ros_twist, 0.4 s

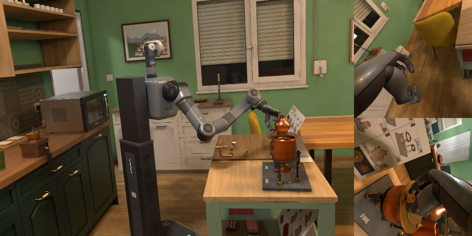R 381 -646 1007, -37 -36 -85, 71 -71 -1, 25, tips 17 26 124, 25 67 125, 6 67 124, -13 41 61. L 522 351 1056, 0 0 -100, -100 9 0, 17, tips 17 -23 108, 26 -69 109, 6 -44 75, -13 -40 67. Base. Camera -1166 -1653 1464, 63 75 -20, 75 -65 -8

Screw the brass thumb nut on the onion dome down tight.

right_twist: {linear: {x: -0.006, y: 0.003, z: 0.004}, angular: {x: 0.07, y: -0.03, z: 1.78}}
right_gripper: {position: 0.027}
right_thumb: {thumb_x: 0.000, thumb_y: 0.000, thumb_z: 0.000}
right_index: {index_x: 0.000, index_y: 0.004, index_z: 0.000}
right_middle: {middle_x: 0.000, middle_y: 0.000, middle_z: 0.000}
right_ring: {ring_x: 0.000, ring_y: 0.000, ring_z: 0.000}
left_twist: {linear: {x: 0.000, y: 0.000, z: 0.000}, angular: {x: 0.00, y: 0.00, z: 0.00}}
left_gripper: {position: 0.017}
left_thumb: {thumb_x: 0.000, thumb_y: 0.000, thumb_z: 0.000}
left_index: {index_x: 0.000, index_y: 0.000, index_z: 0.000}
left_middle: {middle_x: 0.000, middle_y: 0.000, middle_z: 0.000}
left_ring: {ring_x: 0.000, ring_y: 0.000, ring_z: 0.000}
cmd_vel: {linear: {x: 0.000, y: 0.000}, angular: {z: 0.000}}
